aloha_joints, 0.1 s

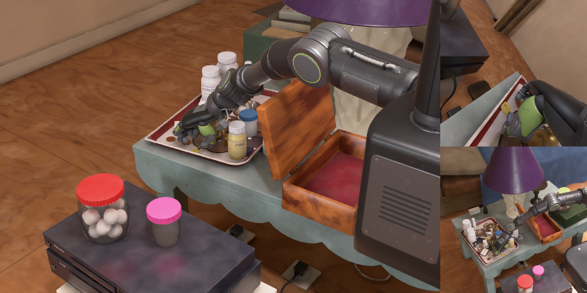R joints 103 3 -16 52 65 -23 -74, 674 -226 440, 6 -10 -99, 96 27 3, 21, tips 19 25 97, 20 75 98, 6 50 71, -12 46 63, -26 44 58. Torso joints 386. Camera -132 650 1190, 54 -65 -54, -78 -62 -3
[1.793, 0.060, -0.281, 0.910, 1.131, -0.400, -1.300, 0.25, 0.019, 0.025, 0.097, 0.020, 0.075, 0.098, 0.006, 0.050, 0.071, -0.012, 0.046, 0.063, -0.026, 0.044, 0.058, 0.386]

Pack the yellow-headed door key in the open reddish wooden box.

[1.789, 0.016, -0.347, 0.914, 1.130, -0.419, -1.081, 0.25, 0.019, 0.026, 0.098, 0.020, 0.075, 0.098, 0.006, 0.050, 0.070, -0.012, 0.046, 0.062, -0.026, 0.044, 0.058, 0.386]
